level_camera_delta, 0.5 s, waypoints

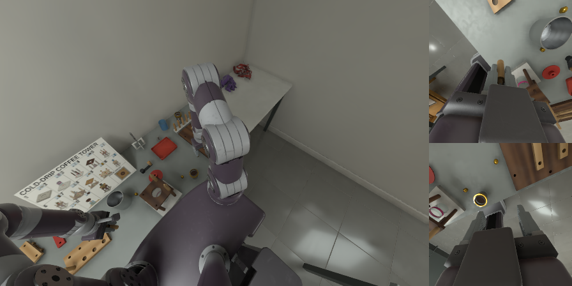R -65 725 405, -1 100 0, 83 1 56, 70. L -453 742 30, -1 100 -1, -9 1 100, 17. Base. Head -48 58. Camera 965, 0 85 53, 100 0 0

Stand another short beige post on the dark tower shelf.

R500500500 L648459593501500499483 B500500500
